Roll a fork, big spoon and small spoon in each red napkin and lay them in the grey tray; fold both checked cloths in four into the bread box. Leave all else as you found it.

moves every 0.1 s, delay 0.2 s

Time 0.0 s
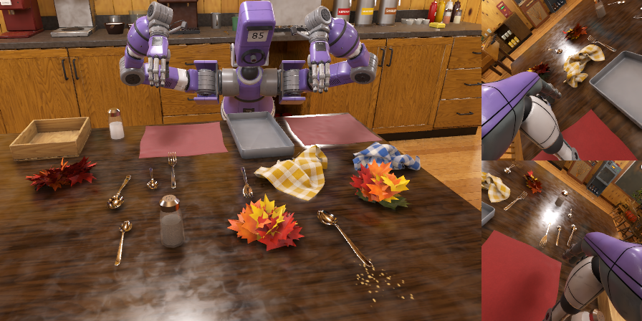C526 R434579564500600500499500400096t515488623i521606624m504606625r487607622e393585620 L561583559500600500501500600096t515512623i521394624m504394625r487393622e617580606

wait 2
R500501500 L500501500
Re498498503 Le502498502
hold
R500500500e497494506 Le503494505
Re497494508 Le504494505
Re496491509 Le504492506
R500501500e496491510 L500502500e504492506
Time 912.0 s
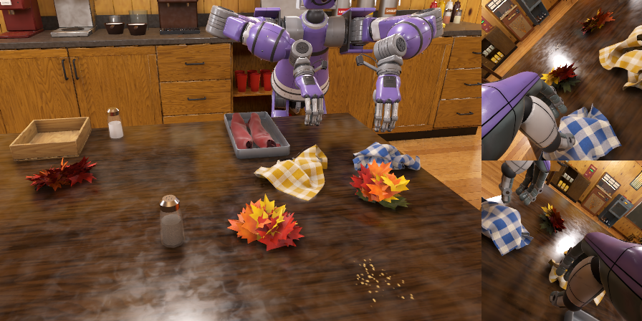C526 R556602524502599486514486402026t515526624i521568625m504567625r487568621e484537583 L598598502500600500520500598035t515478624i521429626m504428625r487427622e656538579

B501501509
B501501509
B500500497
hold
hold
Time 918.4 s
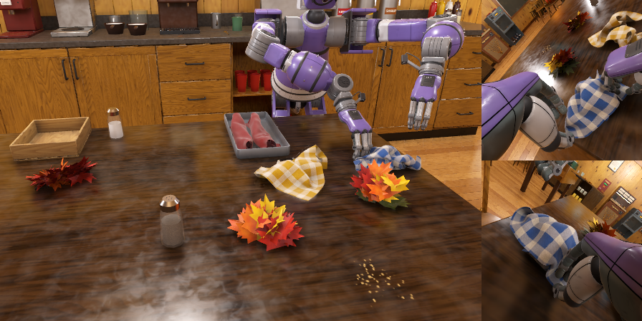C526 R591625511505599483525483405006t516541621i521561624m504564624r487563621e517554570 L626598507500600500547500588031t515476624i521430625m504430625r487430622e675544592

R500501500t498488504i500505502m500502501r500498500
R500502499t499496502i500501501m500500501r500497500
R500504499t500494502i500501501m500500501r500498500
Rt500502500i500498500m500499500r500498500
R500503500t501509497i500494498m500496498r500498500
Rt502514495i499491497m500495498
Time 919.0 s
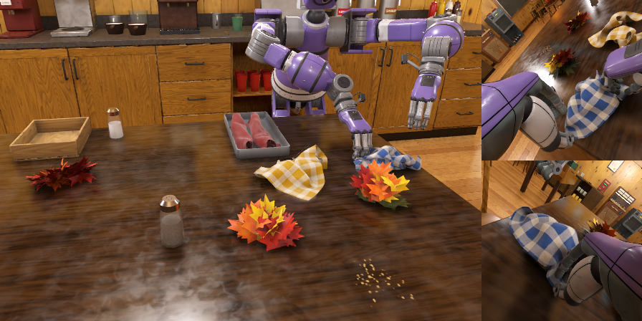C526 R591626510505598483525482405008t515539622i521561625m504563625r487560621e517554570 L626598507500600500547500588031t515476624i521430625m504430625r487430622e675544592

hold
R500501500i500495498m500497499r500499500
Rr500499500
Ri500494498r500499500
R500500500t499488505i500501502m500501502r500501500
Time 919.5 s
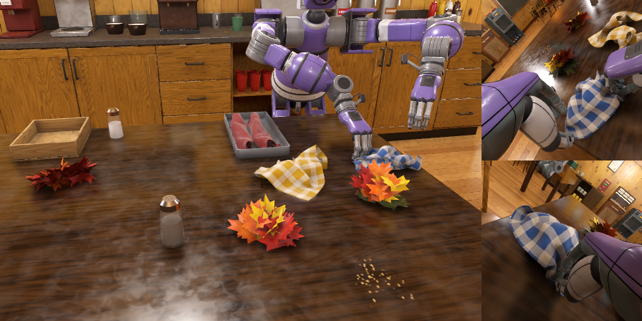C526 R591626511505598483525483405000t516548620i521557623m504557623r487557621e518555570 L626598507500600500547500588031t515476624i521430625m504430625r487430622e675544592

Rt500493503i500502501m500503502r500499500
Rt501503499i500497499m500500501
Rt502512495i499493497m500496498r500497500
hold
Rt501508497m500497499
Rt501505498i500495498m500499500
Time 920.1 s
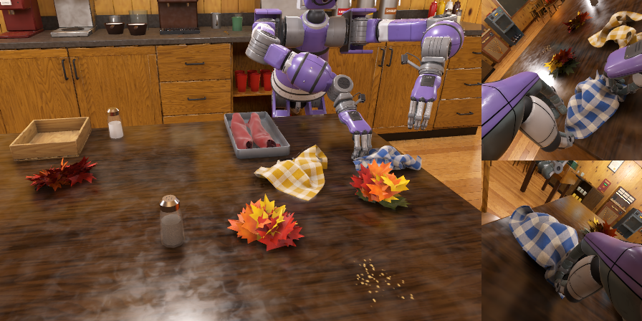C526 R591626511505598483525483405000t516547620i521556624m504557624r487556622e517555570 L626598507500600500547500588031t515476624i521430625m504430625r487430622e675544592

Rt500488504i501502501m500503502r500503500
R500502499i501501502
Rt500491504m500501502r500501500
Rt500496502i500501500r500497500
R500504501t501505499i499497498m500497499r500496500
R500504501t501510496i499493497m500495498r500496500
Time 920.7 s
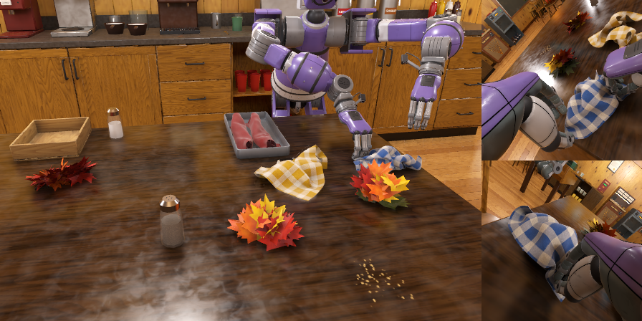C526 R591626510505598483525482405000t515544622i521556625m504557625r487557621e518555570 L626598507500600500547500588031t515476624i521430625m504430625r487430622e675544592

Rt502510496i499492497
R500502500t502510496m501496499
Rt502510496i500492497
R500503500
hold
Rt502510496
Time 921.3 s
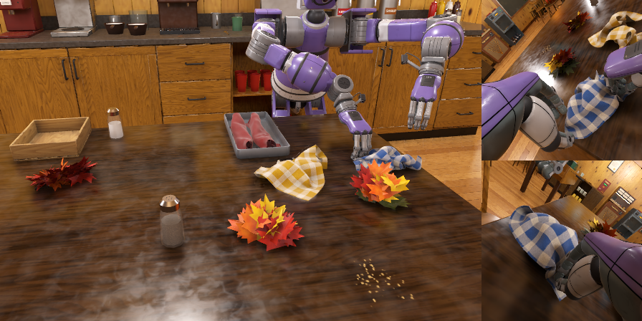C526 R591626510505598483525482405000t515548621i521556624m505553624r487552622e518555570 L626598507500600500547500588031t515476624i521430625m504430625r487430622e675544592

hold
Ri499491497
Rm500497499r500499500
hold
Rt502511495
hold
R500502501
R500501501
R500500500
R500498500
R499495501
R499494501i499490496
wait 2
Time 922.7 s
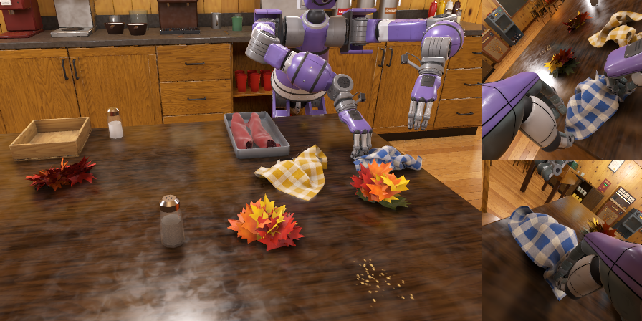C526 R591625511505598483525483405000t515548621i521556625m504553624r487551621e517554570 L626598507500600500547500588031t515476624i521430625m504430625r487430622e675544592

R500499500501501500500
R500498499501503500500t502506497i500493497m500499499r500501500
R500496499502505501500t501496501i500499499m500503500r500505500
R500495499503507501500t500486503i500504501m500507501r500508500
R501493498504508501500t500485503i500505501r500508500
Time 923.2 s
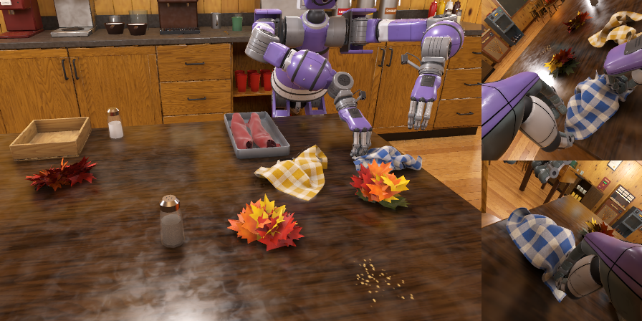C526 R590624511504599484524483404000t515548621i521556625m504553624r487551621e517553570 L626598507500600500547500588031t515476624i521430625m504430625r487430622e675544592

R501492498505509501500t500489502
R500493498505509501500
R500494499504508500500t500499500
R499496499502506500500
R500497499501504501500
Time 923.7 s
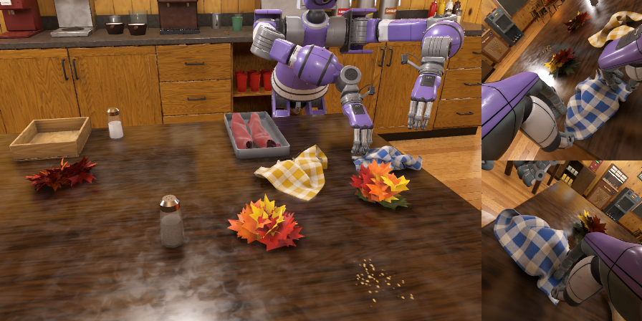C526 R590621510501600491509491401012t515533624i521561626m504560625r487560621e522552570 L626598507500600500547500588031t515476624i521430625m504430625r487430622e675544592

hold
hold
hold
R499500498t500497500i500502500m500504500r500503500
R499501496t500492500i500508500m500509500r500509500
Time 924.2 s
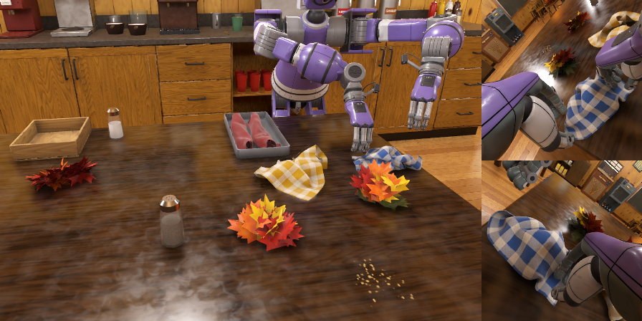C526 R590619510500600493503493400012t515533624i521561626m504560625r487561621e524551570 L626598507500600500547500588031t515476624i521430625m504430625r487430622e675544592

R499503494t500491500i500509500m500509500r500509500
R499504494
R499506495
R499507497
R499508499e502501500
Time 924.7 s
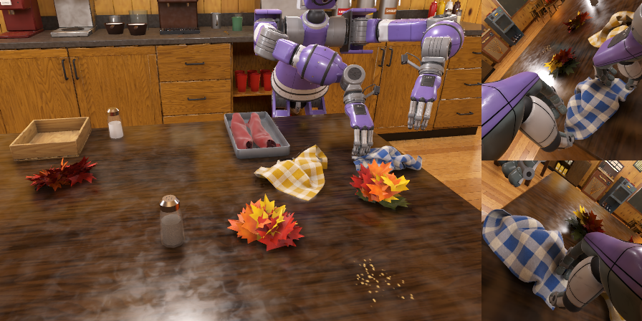C526 R590620507500600494503494400030t515524624i521570626m504569625r487570621e524552570 L626598507500600500547500588031t515476624i521430625m504430625r487430622e675544592

R500507500
R500505500
R500504500
hold
hold
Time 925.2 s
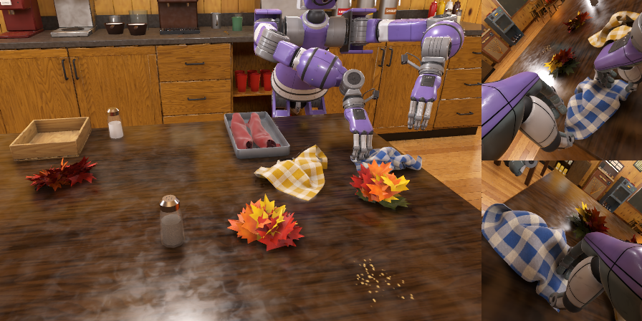C526 R590624507500600493503493400031t515524624i521570626m504569625r487570621e525553569 L626598507500600500547500588031t515476624i521430625m504430625r487430622e675544592

hold
R500501500
hold
R500503500
R500504500
hold
R500503500501500500500i499500499
